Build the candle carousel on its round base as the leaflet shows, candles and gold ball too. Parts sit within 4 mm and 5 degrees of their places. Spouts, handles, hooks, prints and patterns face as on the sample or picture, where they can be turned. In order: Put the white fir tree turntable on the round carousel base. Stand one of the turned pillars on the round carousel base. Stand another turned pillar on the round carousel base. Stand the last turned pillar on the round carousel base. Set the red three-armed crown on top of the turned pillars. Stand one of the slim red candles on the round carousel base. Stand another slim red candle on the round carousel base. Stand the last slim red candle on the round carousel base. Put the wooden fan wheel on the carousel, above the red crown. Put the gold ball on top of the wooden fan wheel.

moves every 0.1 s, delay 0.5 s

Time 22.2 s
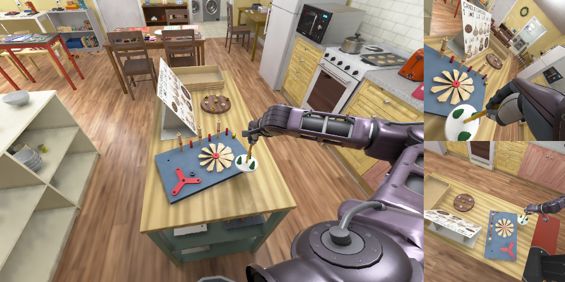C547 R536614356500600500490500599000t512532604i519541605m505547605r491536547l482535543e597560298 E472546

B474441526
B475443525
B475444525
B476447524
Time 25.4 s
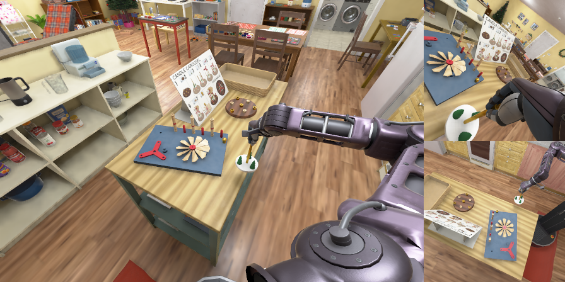C547 R536614357500600500490500599000t512532604i519541604m505547605r491536547l482535543e596560298 E472546

B485443585
B485443585
B486442585
B486443583
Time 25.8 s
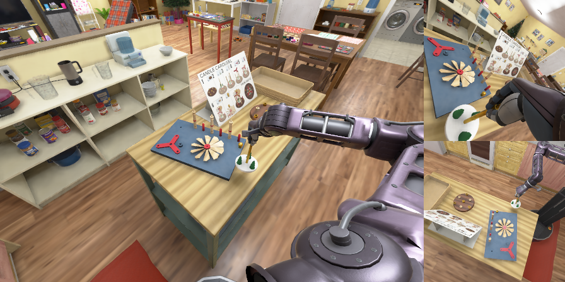C547 R536614357500600500490500599000t512532604i519541604m505547605r491536547l482535543e596560298 E472546

B486445581
B486446580
B486447578
B486450574
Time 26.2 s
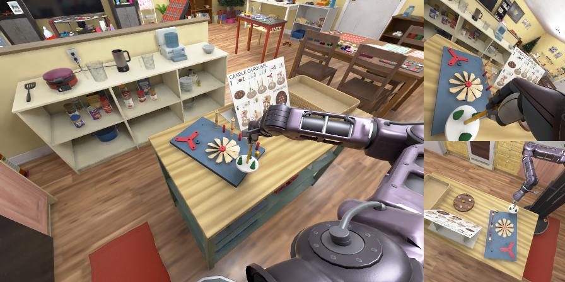C547 R536614357500600500489500599000t512532604i519541604m505547605r491536547l482535543e595560295 E472546

B487453570
B488455567
B489458562
Rt500511496 B489461558
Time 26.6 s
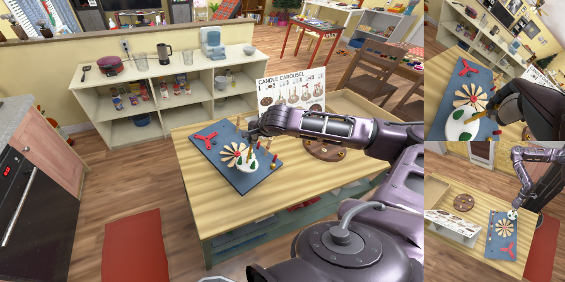C547 R536614356500600500489500599000t512532604i519541604m505547605r491536547l482535543e596560298 E472546

B490465553
B491469547
B492472540
B493477533
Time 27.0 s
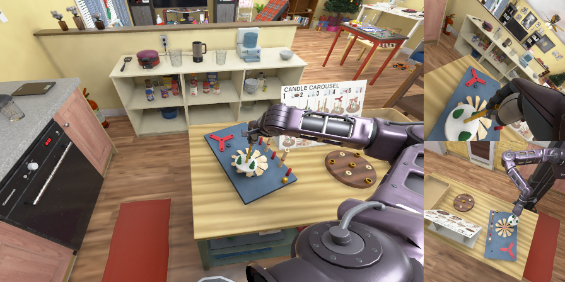C547 R536614356500600500489500599000t512532604i519541604m505547605r491536547l482535543e595560295 E472546

B494482528
B495486522
B497490514
B498495507
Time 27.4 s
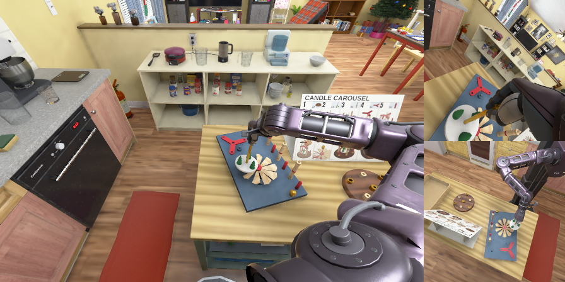C547 R536614356500600500489500599000t512532604i519541604m505547605r491536547l482535543e596560298 E472546

hold
hold
hold
hold
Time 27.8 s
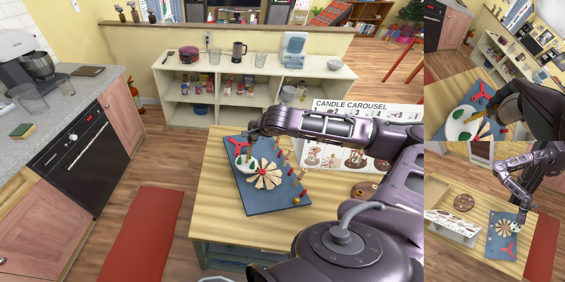C547 R536614356500600500489500599000t512532604i519541604m505547605r491536547l482535543e596560298 E472546

hold
E492499
E468497
E435493
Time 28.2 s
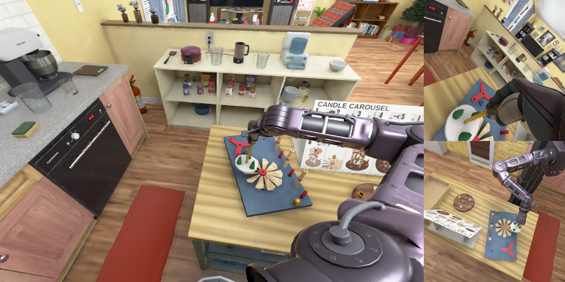C547 R536614356500600500489500599000t512532604i519541604m505547605r491536547l482535543e596560298 E472546

E404490
E386488
E388488
E408490
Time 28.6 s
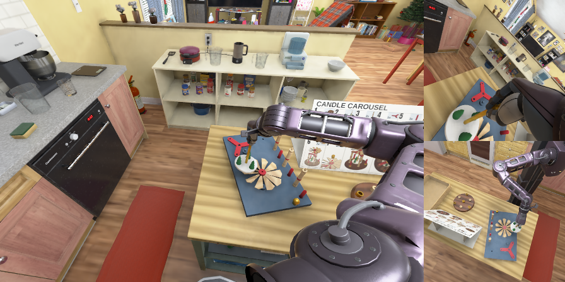C547 R531614358500600500486500599000t512532604i519541604m505547605r491536547l482535543e593560301 E470546

E442494
hold
hold
hold
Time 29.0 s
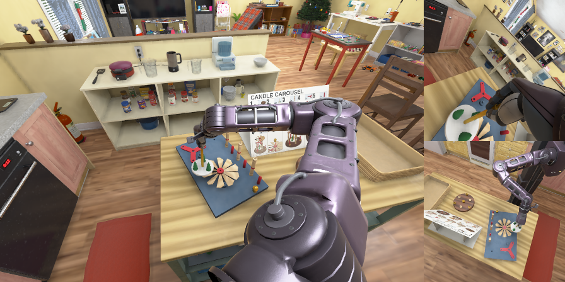C544 R474615358500600500445500584000t512532604i519541604m505547605r491536547l482535543e554561333 E445543

hold
hold
hold
hold
